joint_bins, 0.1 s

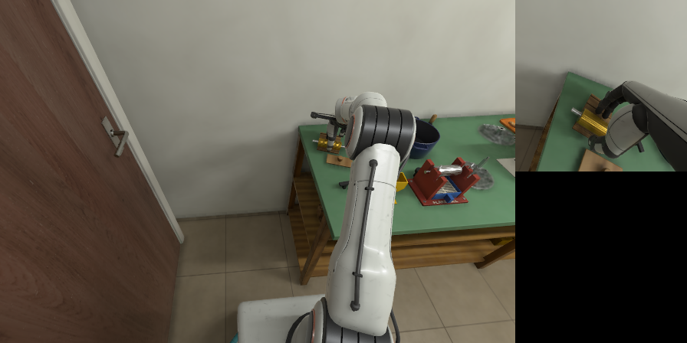R joints 19 50 72 -13 25 2, 821 -252 41, -1 0 -100, 92 -38 0, 53, tips 21 29 177, 34 104 178, 9 104 178, -14 57 93, -30 56 84. Torso joints 502. Base. Head -5 48. Camera 21 148 767, 66 -6 -74, -9 -100 0

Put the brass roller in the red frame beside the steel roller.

128 129 128 128 127 128 64 128 132 128 128 124 128 128 124 128 128 128 128 128 128 128 128 128 128 128 128 128
